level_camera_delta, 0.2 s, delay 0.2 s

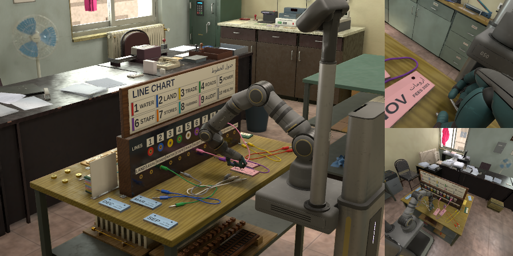R 189 895 2091, 18 92 33, 87 1 -50, 13, tips 14 21 91, 15 58 91, 5 37 62. Base. Camera 942, 0 32 95, 100 1 0

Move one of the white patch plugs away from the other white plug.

R504524497499506500501t500499499i500500500m500500500
